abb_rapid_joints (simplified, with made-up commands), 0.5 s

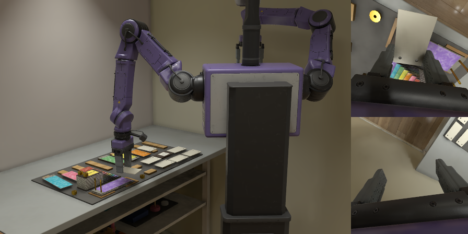R joints 142 19 60 82 102 112 -167, 484 -76 461, 0 0 -100, 0 100 0, 94. L joints 151 33 -58 137 87 -11 -78, 165 482 76, 0 0 -100, -92 40 0, 55. Torso joints 826. Base. Camera -1448 280 678, 97 -1 -24, -1 -100 -1
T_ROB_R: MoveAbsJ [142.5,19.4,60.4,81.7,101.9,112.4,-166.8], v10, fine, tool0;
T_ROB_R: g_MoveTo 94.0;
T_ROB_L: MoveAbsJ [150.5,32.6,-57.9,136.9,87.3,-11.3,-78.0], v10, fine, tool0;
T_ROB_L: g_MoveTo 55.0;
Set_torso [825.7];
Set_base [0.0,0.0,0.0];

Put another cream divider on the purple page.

T_ROB_R: MoveAbsJ [142.4,19.3,60.4,81.6,101.9,112.5,-166.9], v10, fine, tool0;
T_ROB_L: MoveAbsJ [144.4,34.9,-71.5,130.4,83.4,-28.3,-23.6], v200, fine, tool0;
T_ROB_L: g_MoveTo 47.1;
